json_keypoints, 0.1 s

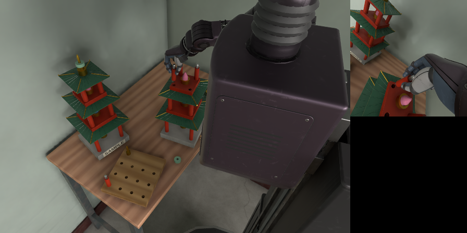R 324 -383 1124, 3 -1 -100, 93 -37 3, 10, tips 11 28 104, 19 49 105, 5 51 105, -9 36 47, -18 35 43. Base. Camera 69 319 1703, 23 -64 -74, -94 -33 0
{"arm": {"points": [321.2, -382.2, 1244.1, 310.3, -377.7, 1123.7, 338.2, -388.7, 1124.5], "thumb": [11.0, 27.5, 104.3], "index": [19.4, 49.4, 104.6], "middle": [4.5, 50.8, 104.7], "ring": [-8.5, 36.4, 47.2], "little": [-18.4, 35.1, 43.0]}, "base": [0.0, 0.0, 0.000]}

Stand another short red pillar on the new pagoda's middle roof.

{"arm": {"points": [321.6, -382.0, 1241.7, 315.4, -379.4, 1121.5, 334.0, -386.8, 1122.0], "thumb": [12.0, 37.1, 101.0], "index": [19.0, 45.4, 103.4], "middle": [4.5, 45.5, 102.4], "ring": [-8.6, 36.2, 46.8], "little": [-18.1, 35.1, 43.0]}, "base": [0.0, -0.2, 0.000]}
